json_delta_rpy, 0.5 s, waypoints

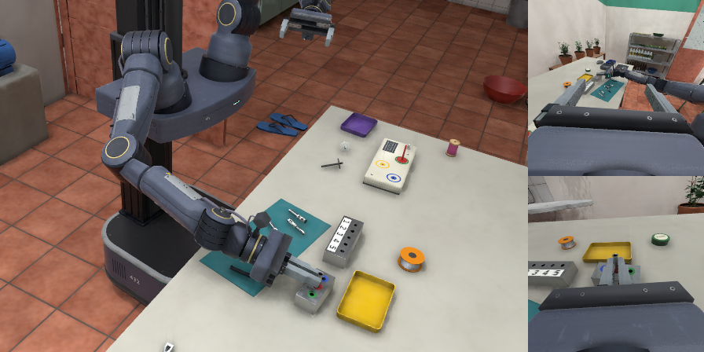R 757 -451 52, 93 28 -22, 29 -96 0, 7. L 393 41 312, 40 -91 -7, -92 -40 2, 110. Camera 1046 -1180 839, -42 70 -58, 82 57 10

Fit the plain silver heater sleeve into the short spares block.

{"right": {"position": {"x": 0.1, "y": -0.1, "z": -6.5}, "grip": 0.27}, "left": {"position": {"x": -0.1, "y": 0.2, "z": 0.0}, "rotation": {"roll": -0.1, "pitch": -0.1, "yaw": 0.0}}}
